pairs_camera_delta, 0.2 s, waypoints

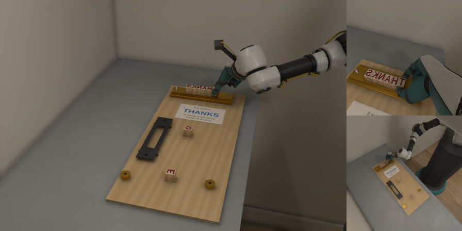R 145 -91 1286, -49 66 57, 27 -51 82, 10, tips 15 29 124, 16 62 126, 7 45 63, -10 43 56, -22 42 50. Base. Camera 654, 1 -85 -53

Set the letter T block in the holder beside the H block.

position x=+0 y=+6 z=+4 rotation rx=+0.0 ry=+0.0 rz=+0.1 grip=-10 thumb thumb_x=+1 thumb_y=+11 thumb_z=-3 index index_x=+2 index_y=-12 index_z=-3 middle middle_x=+0 middle_y=-1 middle_z=+1 ring ring_x=+0 ring_y=+0 ring_z=+0 little little_x=+0 little_y=+0 little_z=+0 | base forward=+0 left=+0 turn_left=+0.0
